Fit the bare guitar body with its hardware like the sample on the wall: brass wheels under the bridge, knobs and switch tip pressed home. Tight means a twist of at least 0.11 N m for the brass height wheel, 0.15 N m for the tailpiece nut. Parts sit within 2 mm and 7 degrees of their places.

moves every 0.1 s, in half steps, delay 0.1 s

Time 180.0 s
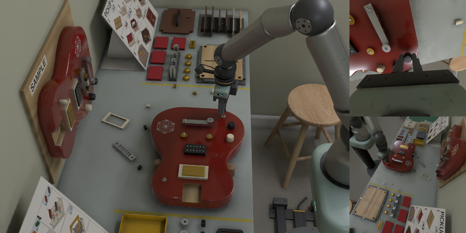C544 R537780542499600500529500596022e582656498

hold
hold
R500508500
R500516500
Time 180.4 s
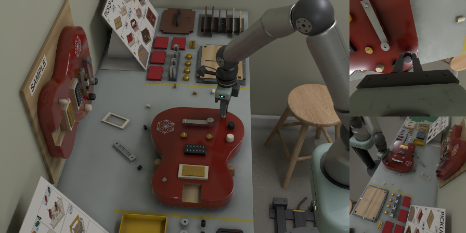C544 R538781542500600500529500596022e582656498

R499514502
R499510502
R500514500
R500516500
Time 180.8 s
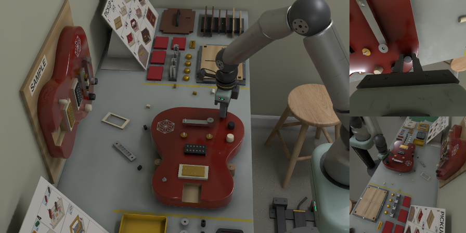C544 R537784542500600500529500596022e580658499

R500510500
hold
hold
R500508500
R500516500
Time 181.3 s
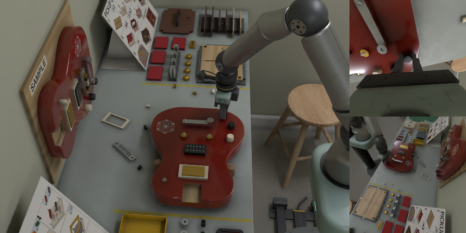C544 R537785542500600500529500596022e579658500

R500522500
R500526500
hold
hold
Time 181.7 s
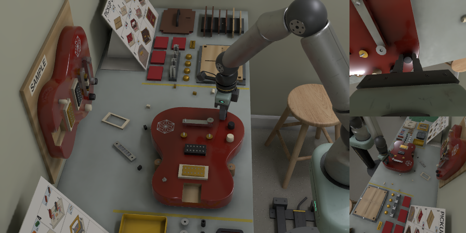C544 R537786542499600500529500596023e579659500

hold
R501512498
R501504498
R501500498
R500498500
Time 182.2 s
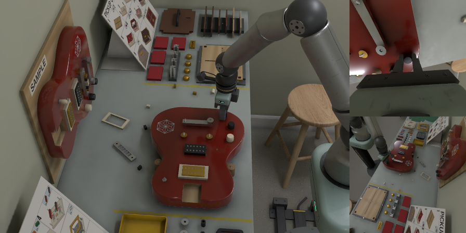C544 R537786542500600500529500596022e579659500

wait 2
R500496500500500500510
hold
R501498498
hold
